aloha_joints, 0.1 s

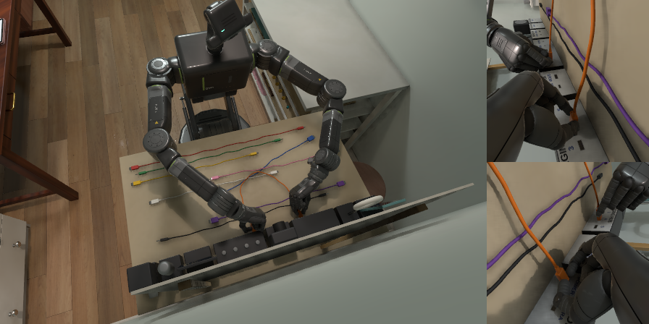R joints 103 14 -83 48 103 -53 -82, 755 -34 30, 58 -2 -81, -11 99 -11, 2, tips 22 34 106, 19 58 108, 6 45 63, -11 44 56, -22 42 51. L joints 100 41 -87 73 117 -34 -99, 738 156 38, 77 -10 -63, 12 99 -1, 1, tips 16 -36 123, 15 -61 125, 6 -45 63, -10 -43 56, -22 -42 51. Torso joints 130. Base. Camera 897 -179 997, -39 18 -90, 30 95 6
[1.747, 0.708, -1.511, 1.269, 2.038, -0.600, -1.722, 0.01, 0.016, -0.036, 0.123, 0.015, -0.061, 0.125, 0.006, -0.045, 0.063, -0.010, -0.043, 0.056, -0.022, -0.042, 0.051, 1.798, 0.243, -1.441, 0.839, 1.794, -0.931, -1.425, 0.02, 0.022, 0.034, 0.106, 0.019, 0.058, 0.108, 0.006, 0.045, 0.063, -0.011, 0.044, 0.056, -0.022, 0.042, 0.051, 0.130, 0.000, 0.000, 0.000]

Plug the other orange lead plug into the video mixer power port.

[1.743, 0.700, -1.506, 1.251, 2.040, -0.600, -1.733, 0.00, 0.017, -0.061, 0.112, 0.021, -0.031, 0.112, 0.006, -0.045, 0.064, -0.011, -0.043, 0.056, -0.021, -0.042, 0.051, 1.809, 0.218, -1.459, 0.797, 1.770, -0.926, -1.356, 0.00, 0.020, 0.054, 0.093, 0.022, 0.039, 0.096, 0.006, 0.045, 0.063, -0.011, 0.044, 0.055, -0.022, 0.042, 0.051, 0.130, 0.000, 0.000, 0.000]
